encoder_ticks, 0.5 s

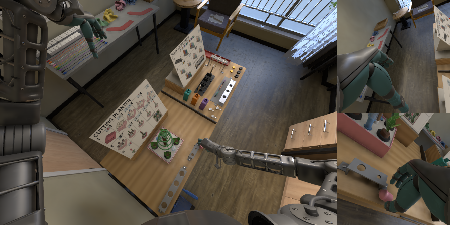R joints 12 72 -77 115 -19 -26 67, 283 -275 54, 5 -8 -100, 80 60 -1, 45, tips 15 17 124, 24 76 125, 6 77 125, -10 41 66. L joints 79 26 -43 77 50 -94 22, 680 185 600, 0 0 -100, -98 18 0, 96, tips 15 12 123, 21 -106 124, 4 -106 125, -13 -107 122. Torso joints 553. Base. Head -10 66. Camera 219 -10 894, 40 -7 -91, -17 -99 0
2181,2866,1167,3354,1834,1756,2814,45,15,17,124,24,76,125,6,77,125,-10,41,66,2946,2349,1563,2926,2620,979,2299,96,15,12,123,21,-106,124,4,-106,125,-13,-107,122,553,0,0,2048,1936,2798

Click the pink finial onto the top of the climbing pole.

2155,2822,1182,3294,1794,1769,2841,45,14,17,124,24,76,125,6,78,125,-10,41,65,2946,2348,1563,2926,2620,979,2299,96,15,12,123,21,-106,124,4,-106,125,-13,-107,122,553,0,0,2048,1938,2797
